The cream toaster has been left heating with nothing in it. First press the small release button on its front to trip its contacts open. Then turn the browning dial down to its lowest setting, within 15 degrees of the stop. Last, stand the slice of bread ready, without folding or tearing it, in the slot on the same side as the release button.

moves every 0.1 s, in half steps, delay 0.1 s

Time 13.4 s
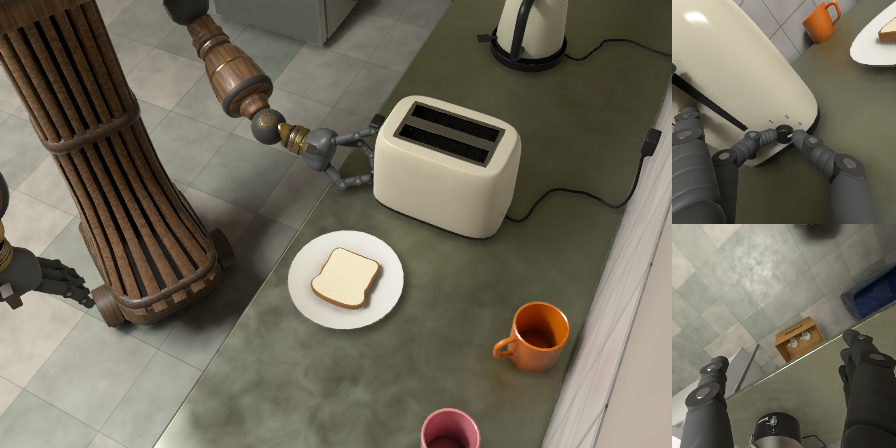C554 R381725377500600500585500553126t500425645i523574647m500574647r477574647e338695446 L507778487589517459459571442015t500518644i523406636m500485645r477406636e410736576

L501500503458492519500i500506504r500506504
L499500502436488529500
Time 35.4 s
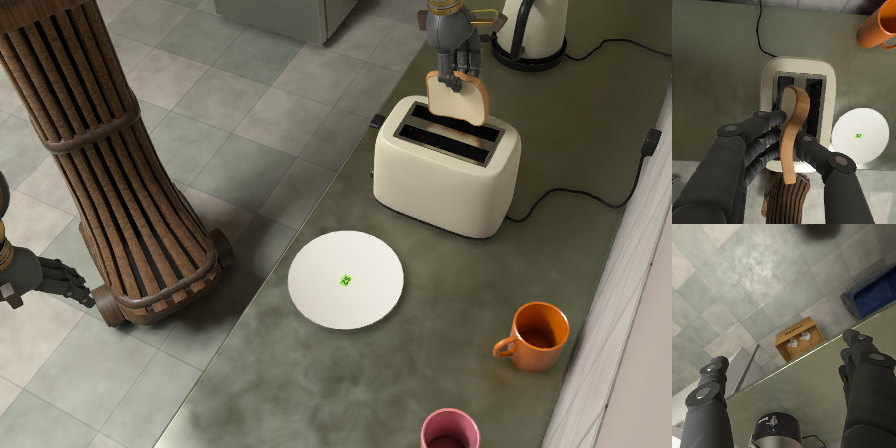C554 R381725377500600500585500553126t500425645i523574647m500574647r477574647e338695446 L547714482521597488453500412004t500512645i523493646m500491647r477491646e472686540

L498498499
hold
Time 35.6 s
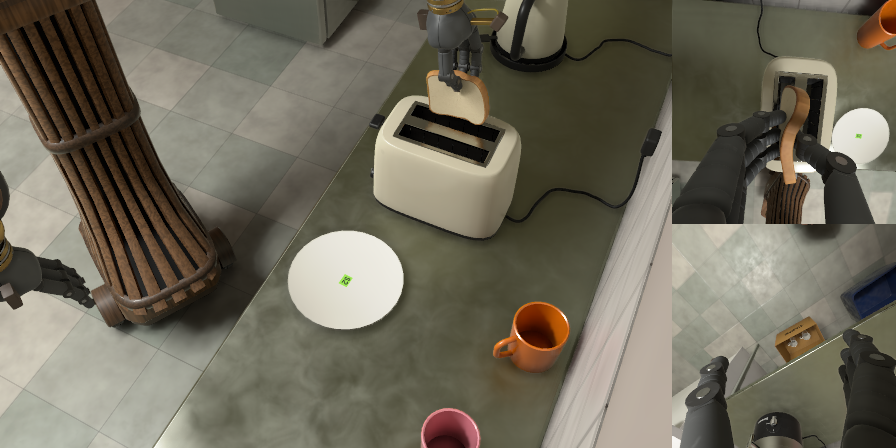C554 R381725377500600500585500553126t500425645i523574647m500574647r477574647e338695446 L548714483522597488453500412004t500512645i523493646m500491647r477491646e472686541

hold
hold
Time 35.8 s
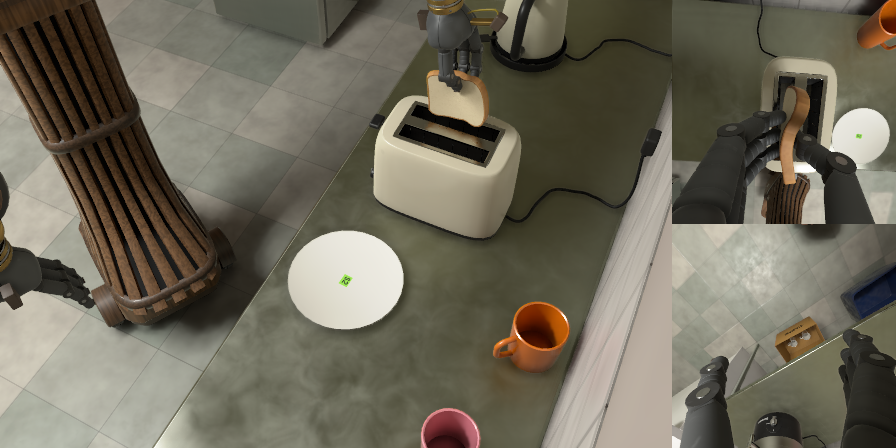C554 R381725377500600500585500553126t500425645i523574647m500574647r477574647e338695446 L548714483522597488453500412004t500512645i523493646m500491647r477491646e472686541

hold
hold
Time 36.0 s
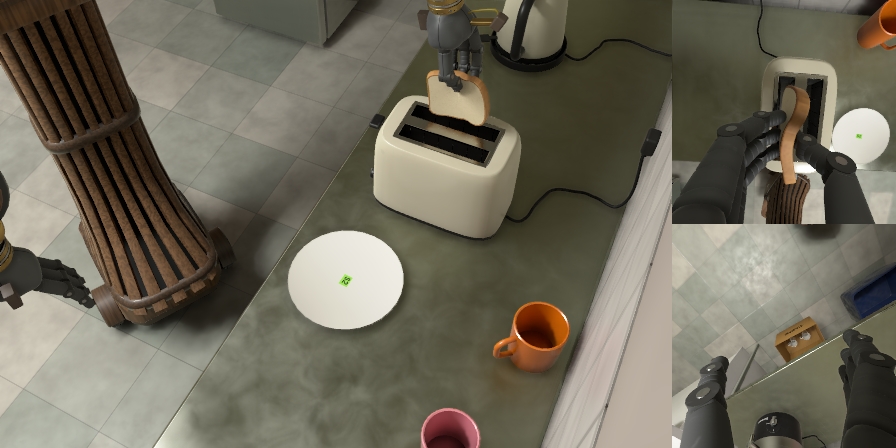C554 R381725377500600500585500553126t500425645i523574647m500574647r477574647e338695446 L548714483522597488453500412004t500512645i523493646m500491647r477491646e472686541

L499506502502498501500
L501516503
